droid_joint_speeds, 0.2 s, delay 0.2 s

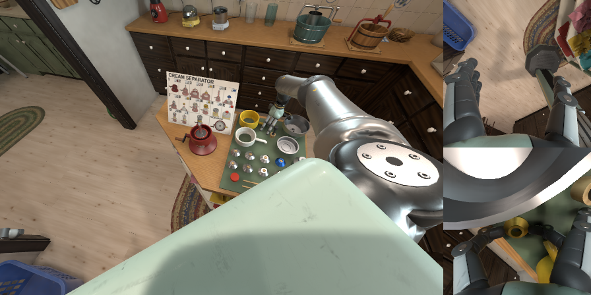R joints 73 46 -126 30 -50 32 -20, 528 -634 11, 0 0 -100, -35 94 0, 36, tips 0 -29 129, 23 99 133, 0 25 131, -23 99 132. L joints 5 139 -14 131 -51 32 -137, 348 437 365, 0 0 -100, 0 -100 0, 126, tips 0 76 145, 23 -74 147, 0 -74 147, -23 -74 147. Torso joints 827. Base. Head -29 57. Camera 115 -34 740, 47 -26 -84, -48 -88 0

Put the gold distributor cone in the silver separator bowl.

[0.02, 0.02, 0.01, 0.03, -0.01, -0.02, -0.01, 0.84, 0.000, 0.005, 0.000, 0.000, -0.010, 0.009, 0.000, -0.010, -0.005, 0.000, -0.010, 0.014, 0.00, 0.00, 0.00, 0.00, 0.00, 0.00, 0.00, 0.00, 0.000, 0.000, 0.000, 0.000, 0.000, 0.000, 0.000, 0.000, 0.000, 0.000, 0.000, 0.000, 0.000, 0.000, 0.000, 0.00, 0.00, 0.00]
